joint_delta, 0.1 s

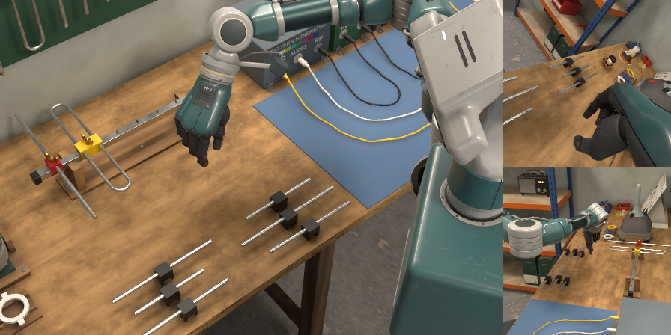R joints 83 73 -88 104 118 -62 -58, 469 -236 140, 2 1 -100, 17 98 1, 17, tips 15 24 125, 15 69 125, 6 43 74, -10 40 66, -22 39 59. Torso joints 616. Base. Camera 145 559 1086, 19 -63 -76, -96 -30 0

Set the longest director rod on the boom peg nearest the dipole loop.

R490509509514528444415499t500499500i501499500m500500500r500500500l500500500 B500500500
